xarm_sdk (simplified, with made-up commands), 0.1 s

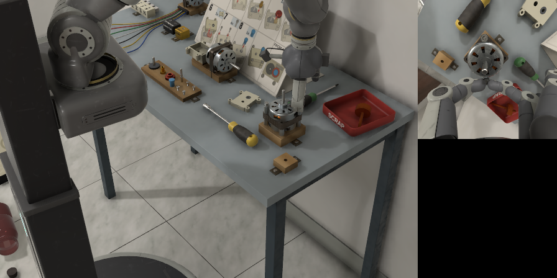R 575 -58 100, 0 0 -100, 65 76 0, 3, tips 0 -15 158, 30 120 161, 0 11 160, -30 118 162. Camera -217 -1133 1046, 34 70 -62, 88 -47 -4
arm.set_servo_cartesian([575.3, -57.8, 100.4, -179.8, 0.0, 139.7])
arm.set_gripper_position(17)
arm.move_thumb(0.0, -15.5, 158.1)
arm.move_index(30.3, 119.9, 161.0)
arm.move_middle(0.0, 10.9, 160.0)
arm.move_ring(-30.3, 118.1, 162.2)

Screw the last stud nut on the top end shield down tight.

arm.set_servo_cartesian([575.8, -58.6, 99.3, -179.8, 0.0, 111.2])
arm.set_gripper_position(0)
arm.move_thumb(0.0, -9.7, 155.1)
arm.move_index(30.3, 115.0, 165.0)
arm.move_middle(0.0, 3.7, 156.8)
arm.move_ring(-30.3, 114.1, 165.2)
